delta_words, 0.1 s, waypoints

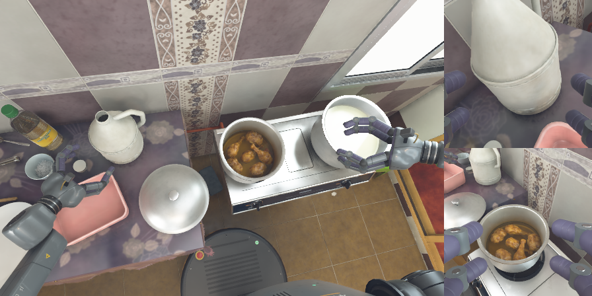R 445 681 269, -78 54 32, 38 -1 93, 72, tips 22 -46 176, 22 45 176, -22 45 176, -22 -45 176. L -339 872 235, 25 55 79, 82 31 -48, 110, tips 22 64 176, 22 -64 176, -22 -64 176, -22 65 176. Camera 1820, 10 94 33, 99 -11 0

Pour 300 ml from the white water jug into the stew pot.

R right 0 open 1t500500500i500500500m500500500r500500500 L right 4 down 1 away 1 tipaway 2 ccw 3 tipright 2 close 1t500500500i500500500m500500500r500500500
